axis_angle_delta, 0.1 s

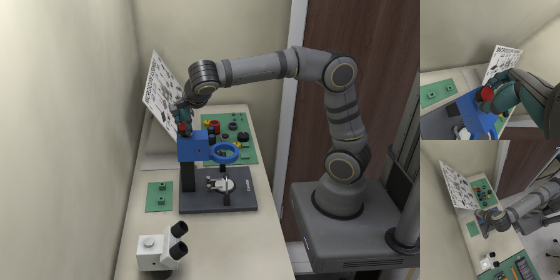R 497 -78 1061, 0 1 -100, 40 -92 -1, 31, tips 13 18 104, 21 61 105, 6 62 105. Base. Camera 468 766 1597, -4 -82 -57, -100 6 -2

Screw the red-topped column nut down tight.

position: 0.1 -0.2 0.0; rotation: -0.02 0.00 -1.00 30.5; gripper: 1.6; thumb: 0.2 1.8 -0.5; index: -0.2 -0.8 -0.2; middle: -0.1 -0.9 -0.3
base: 0.0 0.0 0.0
